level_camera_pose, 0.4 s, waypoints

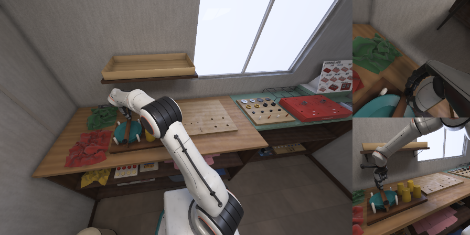R -370 631 654, -1 100 0, -24 0 97, 20, tips 15 45 176, 35 84 178, 9 89 178, -14 61 79, -31 60 72. Base. Head -8 45. Camera 1590, 0 70 71, 100 0 0
R407658414499600500476500597020t500500500i500500500m500500500r500500500l500500500 B500500500 E500500

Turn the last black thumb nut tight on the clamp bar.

R407658414499600500474500597005t518536486i495483493m499479491l501499500
